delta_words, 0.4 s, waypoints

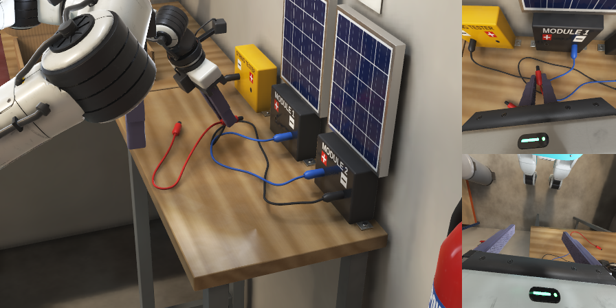R -145 482 917, 0 100 0, -27 0 96, 128. L -6 706 1341, 42 87 25, 54 -2 -84, 16. Camera 767, 0 51 86, 100 -1 0

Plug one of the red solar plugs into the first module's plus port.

R right 0 L right 48 down 6 away 5 tipaway 3 cw 12 tipright 3 close 16
